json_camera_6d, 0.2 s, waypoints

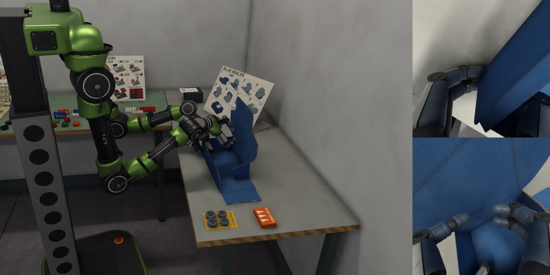R 125 -4 1440, 81 40 43, -8 80 -60, 34, tips 0 -26 129, 12 25 130, -12 25 131. L -20 76 1609, 4 82 57, 72 37 -59, 5, tips 0 20 126, 12 -4 132, -12 1 128. Base. Camera 1613, 4 -89 -46
{"right": {"position": [0.125, -0.004, 1.440], "rotation": [0.586, -0.447, -0.676, -0.078, 0.799, -0.597], "gripper": 0.034, "thumb": [0.000, -0.026, 0.129], "index": [0.012, 0.025, 0.130], "middle": [-0.012, 0.025, 0.131]}, "left": {"position": [-0.020, 0.076, 1.609], "rotation": [0.694, -0.432, 0.576, 0.719, 0.372, -0.587], "gripper": 0.005, "thumb": [0.000, 0.020, 0.126], "index": [0.012, -0.004, 0.132], "middle": [-0.012, 0.001, 0.128]}, "base": [0.000, 0.000, 0.000]}

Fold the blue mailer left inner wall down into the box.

{"right": {"position": [0.107, -0.034, 1.498], "rotation": [0.712, -0.454, -0.535, 0.073, 0.806, -0.588], "gripper": 0.034, "thumb": [0.000, -0.026, 0.129], "index": [0.012, 0.024, 0.130], "middle": [-0.012, 0.025, 0.131]}, "left": {"position": [-0.019, 0.076, 1.609], "rotation": [0.694, -0.434, 0.575, 0.719, 0.370, -0.589], "gripper": 0.000, "thumb": [0.000, 0.014, 0.124], "index": [0.012, 0.006, 0.125], "middle": [-0.012, 0.005, 0.125]}, "base": [0.000, 0.000, 0.000]}
